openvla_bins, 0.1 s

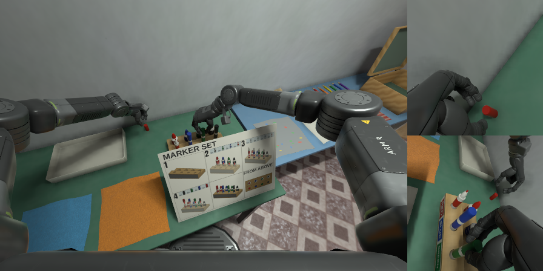R -3 -20 697, 0 62 78, -99 -11 8, 10, tips 14 33 124, 24 56 125, 6 61 125, -10 43 56, -22 42 51. L -312 -76 805, 0 61 79, -3 79 -61, 30, tips 15 -24 124, 24 -69 125, 7 -69 125, -10 -41 66, -21 -39 59. Base. Head 0 52. Camera 677, 0 -62 -79

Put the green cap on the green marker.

128 128 128 128 128 128 0 128 128 128 128 128 128 128 128 128 128 128 128 128 128 128 128 128 128 128 128 128 81 128 128 128 128 128 128 128 128 128 128 128 128 128 128 128 128 128 128 128 128
